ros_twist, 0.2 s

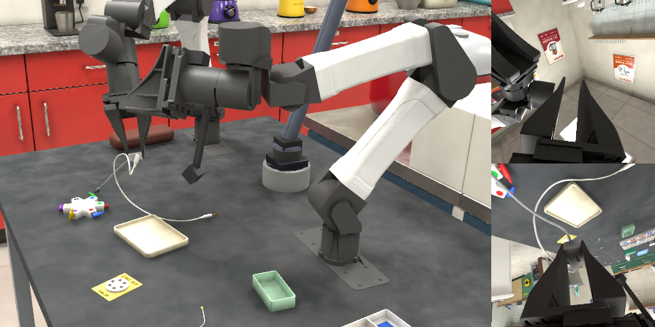R 332 38 981, 6 57 -82, -96 27 12, 22. L 369 159 1106, 70 -71 -2, 64 63 43, 22. Camera 598 1056 1392, -40 -83 -38, -91 42 2

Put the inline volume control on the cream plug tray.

right_twist: {linear: {x: 0.019, y: 0.145, z: -0.096}, angular: {x: -0.66, y: -0.69, z: 0.39}}
right_gripper: {position: 0.012}
left_twist: {linear: {x: 0.033, y: 0.090, z: 0.057}, angular: {x: 0.00, y: -0.01, z: -0.01}}
left_gripper: {position: 0.022}
